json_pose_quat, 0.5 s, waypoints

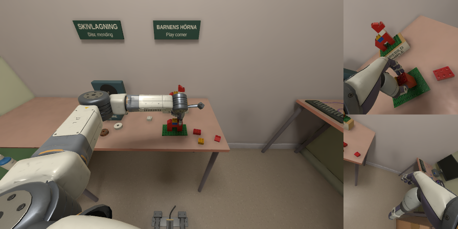R 400 -380 324, 0 0 -100, 100 0 0, 96, tips 15 -12 123, 21 106 124, 4 106 125, -13 107 122, -28 104 102. L 626 195 84, 0 0 -100, -92 -40 0, 37, tips 15 -20 124, 24 -72 125, 7 -72 125, -10 -41 59, -22 -40 53. Base. Head 23 39. Camera 128 34 555, 71 31 -63, 40 -92 0
{"right": {"position": [0.400, -0.380, 0.324], "rotation": [0.000, 0.707, 0.707, 0.000], "gripper": 0.096, "thumb": [0.015, -0.012, 0.123], "index": [0.021, 0.106, 0.124], "middle": [0.004, 0.106, 0.125], "ring": [-0.013, 0.107, 0.122], "little": [-0.028, 0.104, 0.102]}, "left": {"position": [0.626, 0.195, 0.084], "rotation": [0.002, 0.837, -0.547, 0.001], "gripper": 0.037, "thumb": [0.015, -0.020, 0.124], "index": [0.024, -0.072, 0.125], "middle": [0.007, -0.072, 0.125], "ring": [-0.010, -0.041, 0.059], "little": [-0.022, -0.040, 0.053]}, "base": [0.000, 0.000, 0.000], "head": [0.407, 0.682]}

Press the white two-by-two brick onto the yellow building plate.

{"left": {"position": [0.627, 0.205, 0.119], "rotation": [0.002, 0.835, -0.551, 0.001], "gripper": 0.044, "thumb": [0.016, -0.017, 0.125], "index": [0.024, -0.077, 0.126], "middle": [0.006, -0.076, 0.125], "ring": [-0.010, -0.041, 0.063], "little": [-0.022, -0.039, 0.058]}}
